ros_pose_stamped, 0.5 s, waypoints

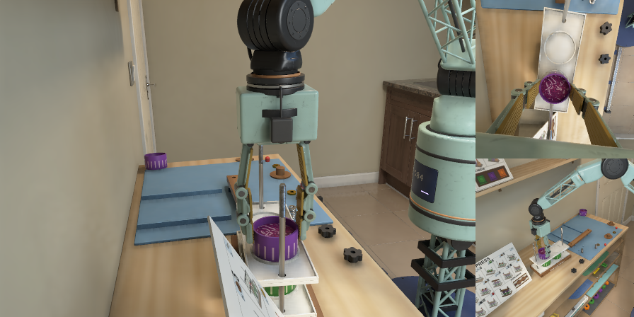R 795 515 154, 0 0 -100, -99 10 0, 78. Camera 957 1107 486, -16 -93 -32, -98 17 -3
pose: {position: {x: 0.7947, y: 0.5146, z: 0.1543}, orientation: {x: 0.671, y: -0.742, z: 0.000, w: 0.002}}
gripper: {position: 0.0782}

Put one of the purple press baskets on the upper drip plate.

pose: {position: {x: 0.7946, y: 0.5145, z: 0.1547}, orientation: {x: 0.674, y: -0.739, z: 0.000, w: 0.001}}
gripper: {position: 0.0925}
